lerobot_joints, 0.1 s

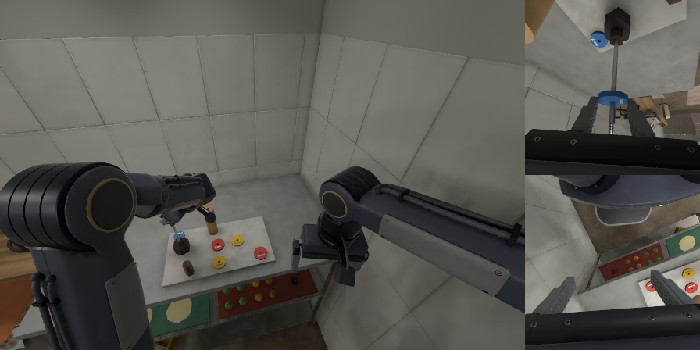R joints -41 1 -4 112 -16 79 42, 295 -107 1122, 0 0 -100, 0 100 0, 110. L joints -29 29 -31 104 -61 58 114, 486 351 1031, 18 66 -73, -97 26 0, 42. Torso joints 532. Base. Camera 58 7 1559, 78 6 -62, 8 -100 0
{"right_j1.pos": -41.0, "right_j2.pos": 1.4, "right_j3.pos": -3.7, "right_j4.pos": 112.2, "right_j5.pos": -16.1, "right_j6.pos": 79.4, "right_j7.pos": 42.1, "right_grip.pos": 100, "left_j1.pos": -28.8, "left_j2.pos": 28.8, "left_j3.pos": -30.6, "left_j4.pos": 104.0, "left_j5.pos": -60.8, "left_j6.pos": 57.6, "left_j7.pos": 113.6, "left_grip.pos": 39, "t1.pos": 532.5, "forward.pos": 0.0, "left.pos": 0.0, "turn_left.pos": 0.0}

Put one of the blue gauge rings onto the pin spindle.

{"right_j1.pos": -41.0, "right_j2.pos": 1.4, "right_j3.pos": -3.7, "right_j4.pos": 112.3, "right_j5.pos": -16.1, "right_j6.pos": 79.3, "right_j7.pos": 42.1, "right_grip.pos": 100, "left_j1.pos": -26.7, "left_j2.pos": 33.4, "left_j3.pos": -30.6, "left_j4.pos": 106.1, "left_j5.pos": -63.3, "left_j6.pos": 52.5, "left_j7.pos": 119.5, "left_grip.pos": 29, "t1.pos": 533.1, "forward.pos": 0.2, "left.pos": 0.0, "turn_left.pos": 0.0}
